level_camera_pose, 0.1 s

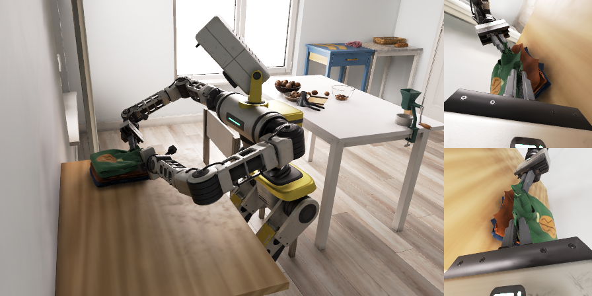R -343 644 1414, 26 36 -90, -41 -80 -44, 8. L -281 644 1292, -47 37 80, 37 91 -21, 8. Base. Camera 710, 1 41 91, 100 -3 0
R414661603526536410459420456008 L430661573453537580537591479008 B500500500

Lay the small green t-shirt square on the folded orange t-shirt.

R414661604526536410459420456007 L430661573453537580537591479007
